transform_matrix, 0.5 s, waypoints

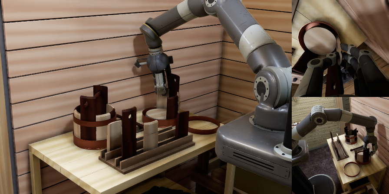R 704 -259 122, -8 -23 -97, 58 -80 14, 2, tips 0 -13 175, 30 8 178, 0 13 179, -30 8 177. Base. Camera -373 1008 630, 65 -69 -31, -73 -69 2
matrix: 0.813 0.577 -0.078 0.704 0.549 -0.804 -0.228 -0.259 -0.195 0.142 -0.971 0.122; gripper: 0.002; thumb: 0.000 -0.013 0.175; index: 0.030 0.008 0.178; middle: 0.000 0.013 0.179; ring: -0.030 0.008 0.177
base: 0.000 0.000 0.000

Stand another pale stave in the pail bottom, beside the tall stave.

matrix: 0.808 0.584 -0.076 0.704 0.556 -0.799 -0.229 -0.259 -0.195 0.142 -0.970 0.122; gripper: 0.015; thumb: 0.000 -0.019 0.175; index: 0.030 0.017 0.178; middle: 0.000 0.019 0.178; ring: -0.030 0.017 0.178
base: 0.001 0.000 0.000
